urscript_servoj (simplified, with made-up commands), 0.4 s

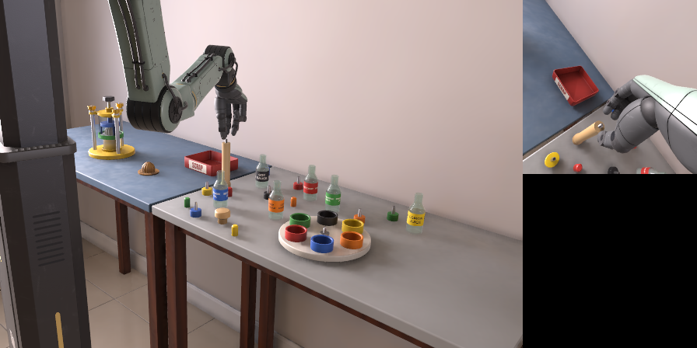R joints -35 8 101 1 -72 -2, 512 336 187, 0 -1 -100, 79 61 0, 34, tips 20 30 149, 30 83 150, 8 83 149, -13 49 79. Torso joints 825. Base. Camera -277 -937 561, 56 77 -32, 82 -58 4
servoj([-0.6196, 0.1330, 1.7694, 0.0193, -1.2610, -0.0396])
rq_move(179)
set_thumb([0.020, 0.030, 0.149])
set_index([0.030, 0.083, 0.150])
set_middle([0.008, 0.083, 0.149])
set_ring([-0.013, 0.049, 0.079])
set_torso([0.825])
set_base([0.000, 0.000, 0.0000])

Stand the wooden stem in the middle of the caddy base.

servoj([-0.6183, 0.1222, 1.6962, 0.0367, -1.1728, -0.0488])
set_thumb([0.020, 0.030, 0.148])
set_middle([0.009, 0.083, 0.150])
set_ring([-0.013, 0.049, 0.080])
set_base([0.000, 0.000, 0.0004])
